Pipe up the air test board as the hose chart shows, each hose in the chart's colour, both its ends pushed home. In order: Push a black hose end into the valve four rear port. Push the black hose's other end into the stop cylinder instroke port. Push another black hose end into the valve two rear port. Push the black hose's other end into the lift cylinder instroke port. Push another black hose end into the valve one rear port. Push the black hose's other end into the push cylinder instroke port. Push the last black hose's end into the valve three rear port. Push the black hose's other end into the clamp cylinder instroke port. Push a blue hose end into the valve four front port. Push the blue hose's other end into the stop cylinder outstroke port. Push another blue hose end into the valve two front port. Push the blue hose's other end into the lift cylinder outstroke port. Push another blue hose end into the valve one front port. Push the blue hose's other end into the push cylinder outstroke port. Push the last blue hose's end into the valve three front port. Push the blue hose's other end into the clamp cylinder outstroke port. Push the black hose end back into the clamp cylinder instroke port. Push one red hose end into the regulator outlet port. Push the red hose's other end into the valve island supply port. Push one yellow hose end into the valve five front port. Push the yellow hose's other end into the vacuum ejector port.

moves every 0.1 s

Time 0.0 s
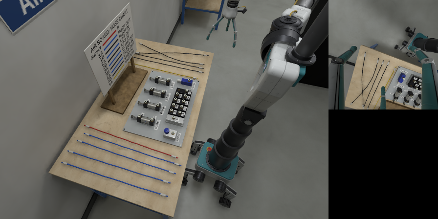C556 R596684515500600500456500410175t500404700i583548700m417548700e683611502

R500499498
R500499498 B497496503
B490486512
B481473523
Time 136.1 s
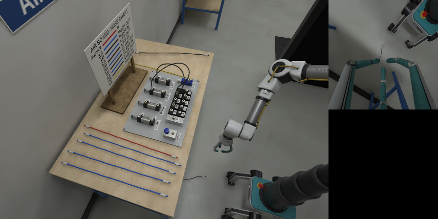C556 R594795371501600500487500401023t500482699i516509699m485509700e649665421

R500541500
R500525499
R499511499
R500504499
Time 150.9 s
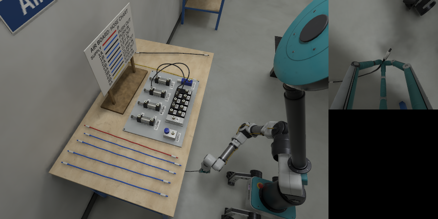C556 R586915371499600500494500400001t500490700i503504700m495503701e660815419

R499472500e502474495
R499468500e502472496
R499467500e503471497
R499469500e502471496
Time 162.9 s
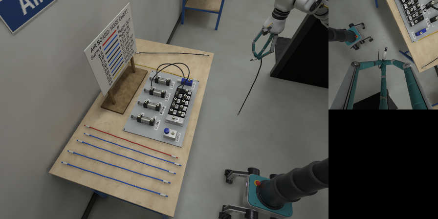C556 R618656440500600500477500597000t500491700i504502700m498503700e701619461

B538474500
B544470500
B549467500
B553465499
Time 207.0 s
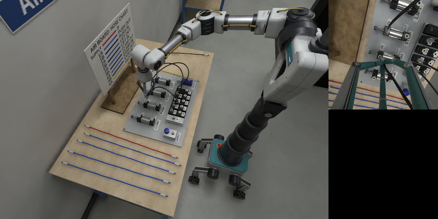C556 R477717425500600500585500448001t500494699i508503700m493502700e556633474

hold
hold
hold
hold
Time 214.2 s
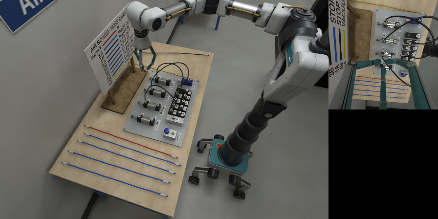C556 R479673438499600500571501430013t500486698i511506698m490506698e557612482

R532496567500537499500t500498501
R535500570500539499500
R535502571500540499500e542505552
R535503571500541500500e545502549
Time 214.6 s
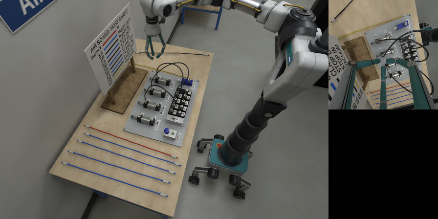C556 R490673462500600500533500405019t500484699i514508700m486508699e571612501

R535503571500541500500
R535503571500541499500
R535502572500541499500
R535502572500541499500
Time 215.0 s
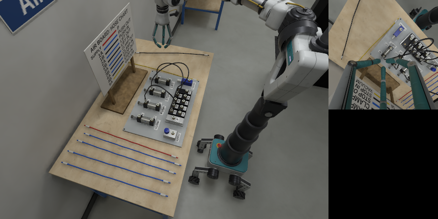C556 R502675487500600500484500401019t500484699i514508700m486508699e587613516

R535503572500540500500e548502530
R536503572500540500500e546500526
R535502571501540500500
R535502571501541499500
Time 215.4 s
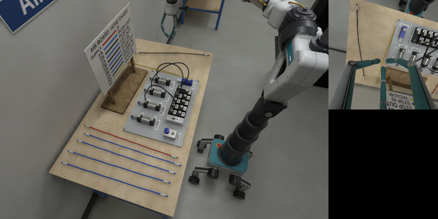C556 R514676513499600500440499420019t500484699i514508700m486508699e603613526

R535503571501541499500
R535505570500540499500
R534509567501538499500e530503510
R531518560501536496500e519502506
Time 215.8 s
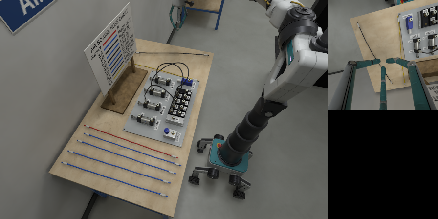C556 R526679537501600500410501456019t500484699i514508700m486508699e616615530

R528530551502533493500e507506502
R524542541502529490500
R522552534502526488500
R520558529502524487500
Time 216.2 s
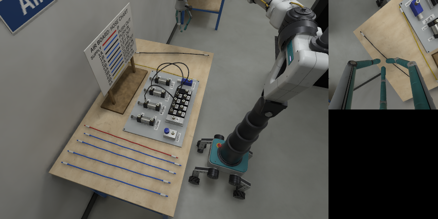C556 R535694552513599499401512489019t500484699i514508700m486508699e616618530

R519561526502523486500
R518558523502521487500
R516550520503518489500
R513537515503514493500
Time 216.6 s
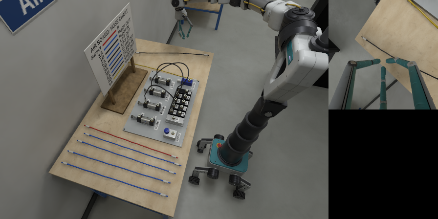C556 R541713560527596495405527513019t500484699i514508700m486508699e607626526

R509523509502509496500
R505512504
R503505501501502499500
hold
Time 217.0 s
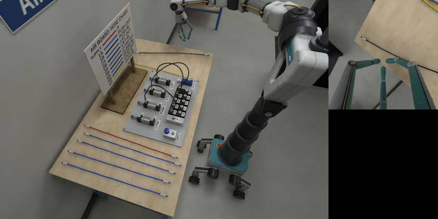C556 R543718562529596495406530519019t500484699i514508700m486508699e603629524

hold
hold
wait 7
R504509494500498500500e497502499
R507521491500497500500
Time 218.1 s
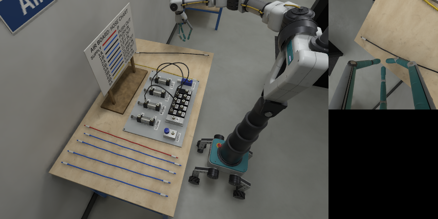C556 R543719562529596495406530519019t500484699i514508700m486508699e603629524

R512536486500496499500
R514546484499495499500
R514550484499495499500
R512547486499496500500
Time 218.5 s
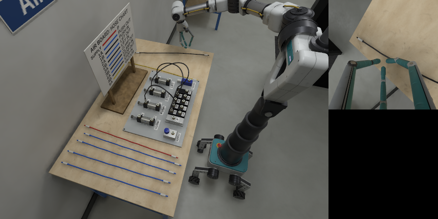C556 R547733558531595496406531514019t500484699i514508700m486508699e605634524

R508537490500497500500
R505526493
R503515496
R502508497
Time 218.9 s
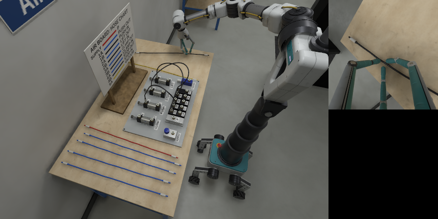C556 R549744555531595497406531511019t500484699i514508700m486508699e605640523

hold
hold
hold
Rt500505500i496498500m504498500
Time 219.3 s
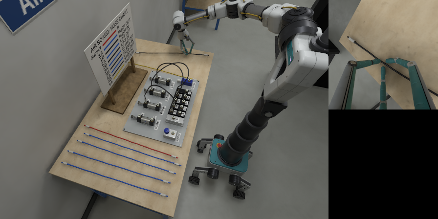C556 R549745555531595497406531511019t500484699i514507699m486507699e605640523

hold
Rt500505500i496499500m504498500
Rt500505500i496499500m504498500
Rt500505500
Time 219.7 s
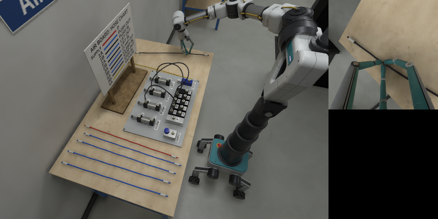C556 R549745555531595497406531511006t500491700i508504699m492504699e605640523

Rt500505500i497499501m503499501
Rt500506500i497498501m503498501
Rt500502499i496498500m504498500
Ri494497500m506497500
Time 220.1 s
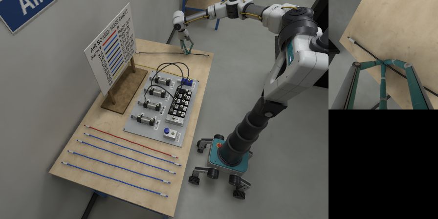C556 R549745555531595497406531511003t500492700i507504700m493503700e605640523

Ri494496499m506496499
Ri493497499m507497499
Ri492497498m508497498
Rt500504498i491497496m509497496
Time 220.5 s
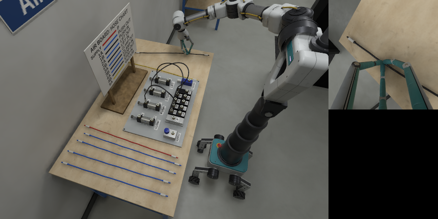C556 R549745555531595497406531511001t500492699i507502701m494501701e605640523

Rt500508497i487495494m513495494
R508500498
R518499496
R533499494e532492514
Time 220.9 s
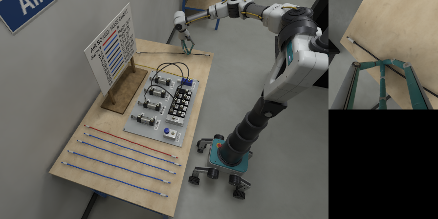C556 R552745555531595497406531511000t500494699i506502700m494501700e607640524

R547499491e547488518
R558499489500501500500e556487519
R565499488e561486517
R568499487e561484514
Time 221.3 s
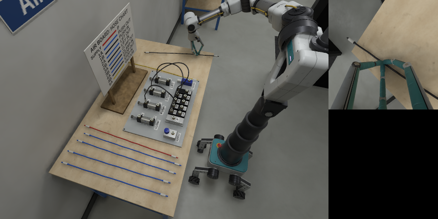C556 R570745552531595497406531512000t500494699i506502700m494501700e625635530

R568499487499501500500e560483510
R563499488e551483507
R555500489
R542500491499501499500
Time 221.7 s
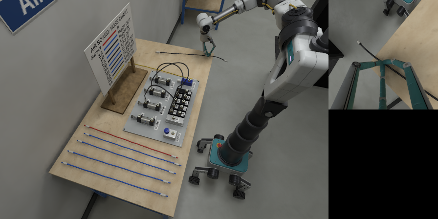C556 R591745548530595497405530512000t500494699i506502700m494501700e645629533

R528500493
R516499496t500505499i489496496m512495496
Rt500500499i495499497m505499497
Rt500495501i502503499m498503499
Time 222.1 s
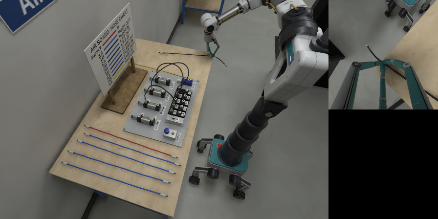C556 R596745547531595496406531513000t500494699i507502700m494502700e650627533

Rt500494501i504504499m496505499
Rt500495501i504505500m495505500
R500499499t500498500i504504500m496504500
Rm496503501
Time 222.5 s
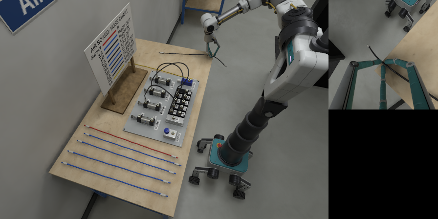C556 R596745547531595496406531513012t500488699i511506699m490506699e650627533

Ri502503501
R500498499t500494500i508506501m492506501
R498494499500501501500t500493500i510507501m490507501
R497492499m490507501
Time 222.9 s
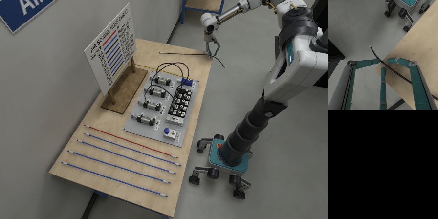C556 R596745547531595496406531513029t500481699i519512699m482511700e650626533

R497490499500502500500
R497490499i498498500m502499500
R498491499i497497500m504497500
R498494499
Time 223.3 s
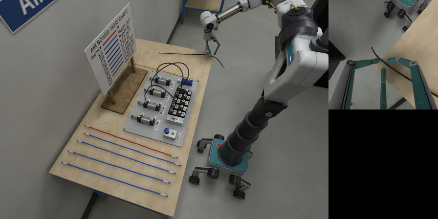C556 R595742547531595495406531514028t500481699i518510700m482511700e651626533

Ri498499500m502498500
hold
hold
hold
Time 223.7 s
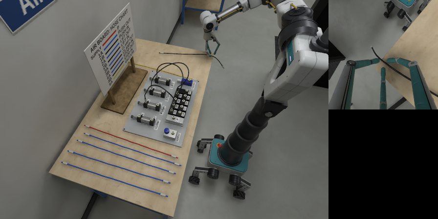C556 R594742547531595495406531514026t500481699i517510700m483510700e650626533

hold
hold
hold
hold
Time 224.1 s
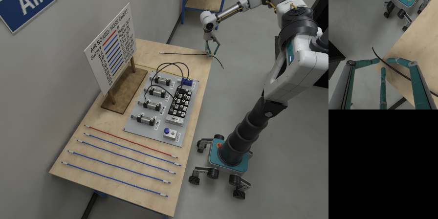C556 R594742547531595495406531514026t500481699i517510700m483510700e650626533

R513499497501502501500
R526500495501503502500
R542505493502504503500
R551511492502504504500
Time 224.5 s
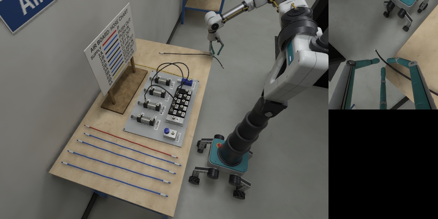C556 R603743546528596496406529518026t500481699i517510700m483510700e657623533

R552522492502505505500
R547531492502505505500
R534535493502505504500
R522534495501503503500
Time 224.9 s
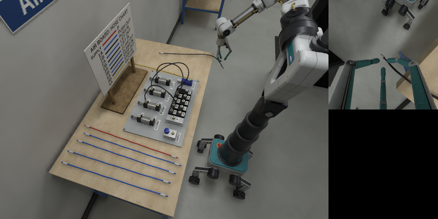C556 R618753544523597496406524524026t500481699i516510700m483510700e667620531

R511525497
R505515498
R502506499
hold
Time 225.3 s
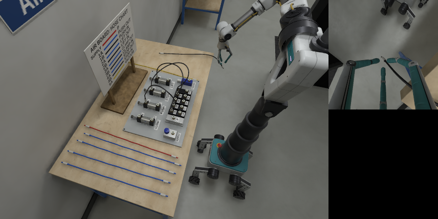C556 R619759544522597496406523525026t500481699i516510700m483510700e666621531

hold
hold
hold
hold
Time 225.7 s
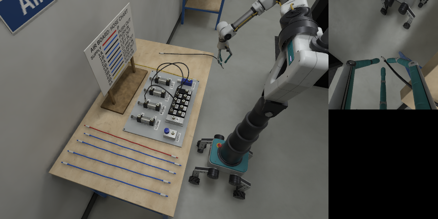C556 R619759544522597496406523525026t500481699i516510700m483510700e666622531

hold
hold
hold
R501499498
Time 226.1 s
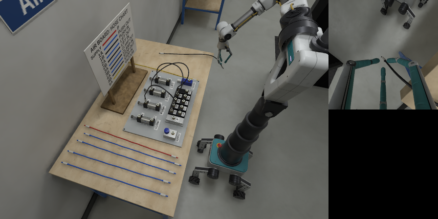C556 R619759544522597496406523525026t500481699i516510700m483510700e666622531

hold
hold
hold
R498505499500501497500
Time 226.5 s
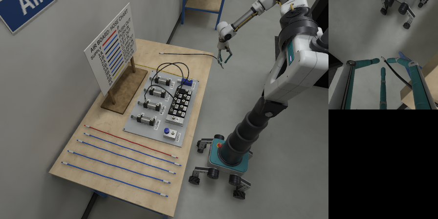C556 R619759544522597496406523525026t500481699i516510700m483510700e666622531

R497511500499501493500
R494518500498501490500
R494520500497501488500t500503500i498498500m503498500
R495517500498501490500t500502499i497498499m503498499
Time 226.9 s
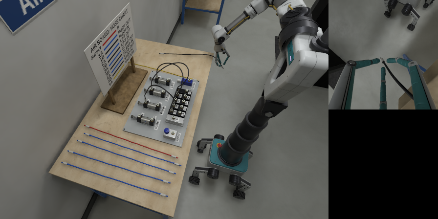C556 R618765544533594493409534525022t500482699i515509699m485508700e657628532

R497511499499501493500t500504499i494497498m506497498
Rt500500501i499500500m501500500
R501501498500500499500t500503499i497498499m504498499
Rt500500501i501500501m499500501
